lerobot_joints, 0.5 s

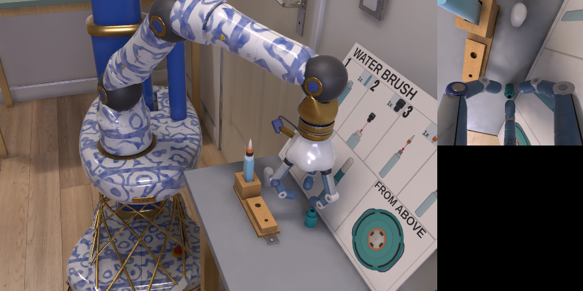R joints -34 37 11 64 -7 80 -45, 488 353 51, 0 0 -100, 4 100 0, 32, tips 0 -24 133, 21 12 132, -21 12 133. Torso joints 320. Base. Camera 1104 88 633, -80 13 -58, 15 99 1
{"j1.pos": -33.6, "j2.pos": 37.2, "j3.pos": 10.7, "j4.pos": 64.0, "j5.pos": -6.6, "j6.pos": 79.5, "j7.pos": -44.5, "grip.pos": 23, "thumb_x.pos": 0.0, "thumb_y.pos": -24.1, "thumb_z.pos": 132.9, "index_x.pos": 21.1, "index_y.pos": 11.8, "index_z.pos": 132.2, "middle_x.pos": -20.6, "middle_y.pos": 11.8, "middle_z.pos": 132.7, "t1.pos": 320.0, "forward.pos": 0.0, "left.pos": 0.0, "turn_left.pos": 0.0}

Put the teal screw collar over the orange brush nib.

{"j1.pos": -32.9, "j2.pos": 43.0, "j3.pos": 12.6, "j4.pos": 54.0, "j5.pos": -8.7, "j6.pos": 84.0, "j7.pos": -55.9, "grip.pos": 22, "thumb_x.pos": 0.0, "thumb_y.pos": -23.7, "thumb_z.pos": 132.8, "index_x.pos": 21.1, "index_y.pos": 11.3, "index_z.pos": 132.1, "middle_x.pos": -20.7, "middle_y.pos": 11.9, "middle_z.pos": 132.8, "t1.pos": 320.0, "forward.pos": 0.2, "left.pos": 0.1, "turn_left.pos": 0.0}
